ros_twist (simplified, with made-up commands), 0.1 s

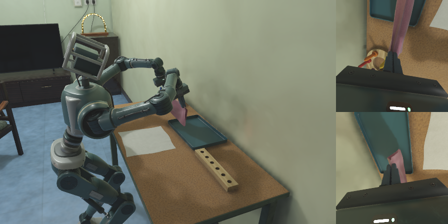R 548 -94 986, 34 2 -94, -94 -1 -34, 2. L 538 134 985, 33 0 -94, -94 -1 -33, 1. Base. Camera -61 -1359 1613, 34 84 -43, 93 -37 1

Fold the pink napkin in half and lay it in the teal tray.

right_twist: {linear: {x: 0.185, y: -0.180, z: -0.018}, angular: {x: 0.01, y: -0.27, z: 0.01}}
right_gripper: {position: 0.000}
left_twist: {linear: {x: 0.185, y: -0.181, z: -0.020}, angular: {x: 0.00, y: -0.26, z: 0.03}}
left_gripper: {position: 0.000}
cmd_vel: {linear: {x: 0.000, y: 0.000}, angular: {z: 0.00}}
